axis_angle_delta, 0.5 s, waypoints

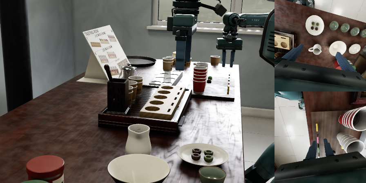R 273 -402 149, 0 1 -100, 98 20 0, 24. L 381 387 301, 0 0 -100, 0 100 0, 110. Base. Camera 264 1299 476, 24 -93 -27, -97 -26 2

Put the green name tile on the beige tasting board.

right position: -1.8 -9.4 -5.6; rotation: -0.06 -0.01 -1.00 11.1
left position: 0.0 0.0 0.0
base: 0.0 0.0 0.0
